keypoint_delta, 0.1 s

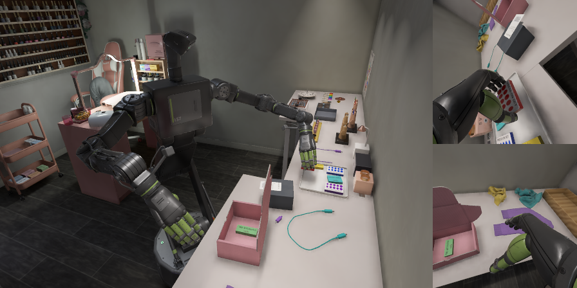R -104 530 561, 35 88 33, 56 9 -83, 96, tips 15 -12 123, 21 106 124, 4 106 125, -13 107 122, -28 104 102. L 410 687 1091, 25 96 -14, 37 4 93, 75, tips 15 -2 125, 21 -91 125, 4 -92 125, -12 -85 121, -27 -84 111. Base. Camera 774, -2 46 89, 100 5 0

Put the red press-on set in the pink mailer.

R500500500t500500500 L457485475493499487506500515t500489501i499508500m500504500r500500500l499497498 B500500500
